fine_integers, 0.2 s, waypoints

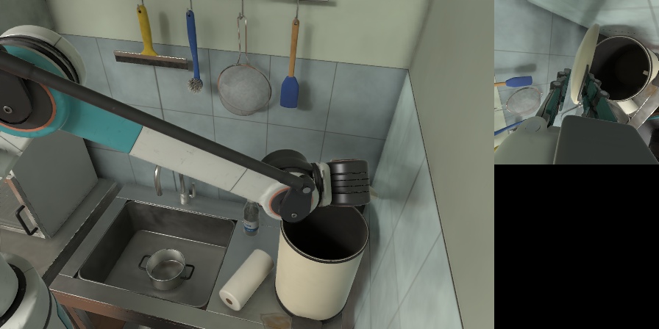R 737 -375 561, 65 38 -66, -57 -33 -75, 31. Camera 153 -650 1130, 55 53 -65, 70 -72 0
73734,-37508,56079,-20376,11699,-5261,3089

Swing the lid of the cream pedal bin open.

77500,-35217,59107,-20978,12056,-4887,3993
